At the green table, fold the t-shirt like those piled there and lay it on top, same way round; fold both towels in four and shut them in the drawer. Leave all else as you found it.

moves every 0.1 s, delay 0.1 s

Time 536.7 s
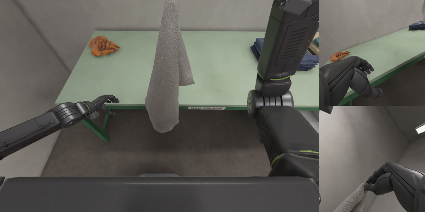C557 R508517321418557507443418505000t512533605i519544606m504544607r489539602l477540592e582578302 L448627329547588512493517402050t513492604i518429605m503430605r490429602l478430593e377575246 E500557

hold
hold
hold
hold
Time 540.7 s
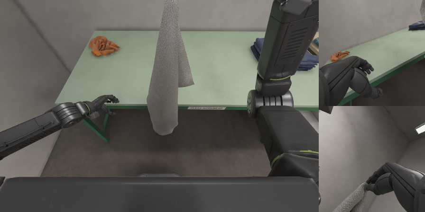C557 R508517321418557507443418505000t512533605i519544606m504544607r489539602l477540592e582578302 L448627329547588512493517402050t513492604i518429605m503430605r490429602l478430593e377575246 E500557

hold
hold
R499496499 L490493494
R498493501 L479487489
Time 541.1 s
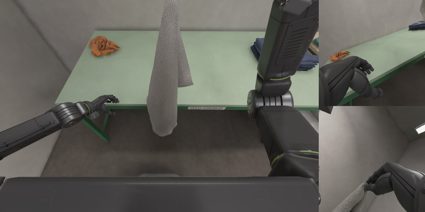C557 R508517321418557507443418505000t512533605i519544606m504544607r489539602l477540592e582578302 L448627329547588512493517402050t513492604i518429605m503430605r490429602l478430593e377575246 E500557

R497490502 L470482485
R497488502 L466480484
R497488502 L465480484
R497488503 L466480484
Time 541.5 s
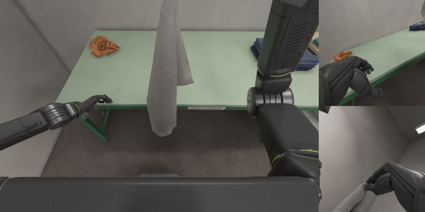C557 R507514322418557507443418505000t512533605i519544606m504544607r489539602l477540592e581576304 L440622326546588512493518402050t513492604i518429605m503430605r490429602l478430593e373563243 E500557

R497488503 L466479483
R498489503 L467480482
R499492501 L475485485
hold
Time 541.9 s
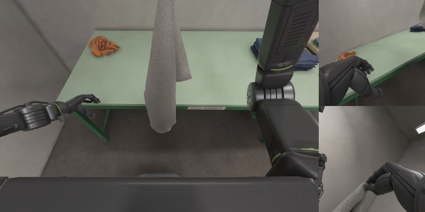C557 R506511324418557507443418505000t512533605i519544606m504544607r489539602l477540592e580573305 L429616322547588513493518402050t513492604i518429605m503430605r490429602l478430593e372543240 E500557

hold
hold
R501499499
hold
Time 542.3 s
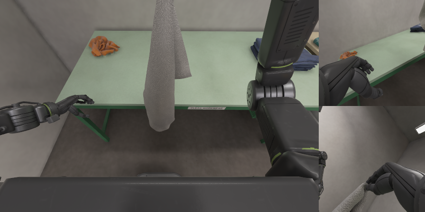C557 R506510324418557507443418505000t512533605i519544606m504544607r489539602l477540592e579572306 L425614320547588512493517402050t513492604i518429605m503430605r490429602l478430593e372538238 E500557

hold
hold
L501499498
L502499498
